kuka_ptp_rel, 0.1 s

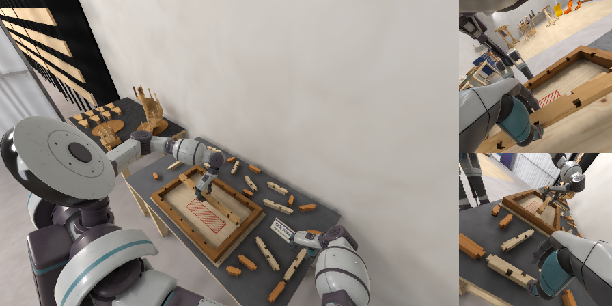R joints 99 69 -95 84 126 -66 -88, 653 -450 868, 0 -1 -100, 1 100 -1, 37, tips 21 29 153, 33 86 155, 9 86 154. L joints 99 38 -94 96 110 -97 -121, 579 141 875, 0 -1 -100, 100 1 0, 28, tips 21 -34 152, 34 -82 154, 9 -82 154. Torso joints 480. Base. Camera 135 -567 1848, 53 57 -63, 69 -72 -6

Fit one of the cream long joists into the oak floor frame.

R: PTP_REL {A1 -0.98, A2 0.96, A3 0.00, A4 1.36, A5 -0.27, A6 1.00, A7 -0.19}
R: GRIP(36.4)
L: PTP_REL {A1 -0.02, A2 -0.03, A3 0.00, A4 -0.12, A5 0.01, A6 -0.03, A7 -0.09}
L: GRIP(13.2)
